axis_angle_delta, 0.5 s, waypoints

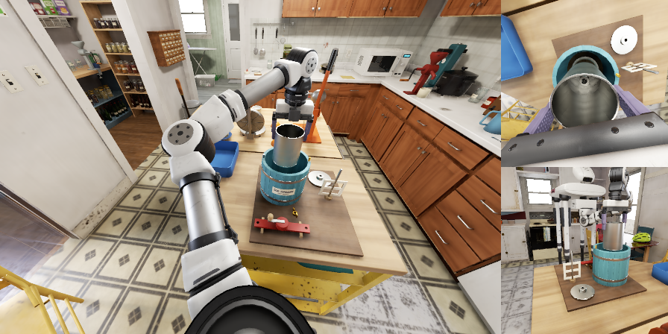R 771 -144 289, 1 -1 -100, -14 -99 0, 99. Base. Camera 254 -1 597, 75 -1 -66, -1 -100 0

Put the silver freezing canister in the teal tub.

position: -0.4 -0.3 -11.5; gripper: 8.9
base: 0.0 0.0 0.0
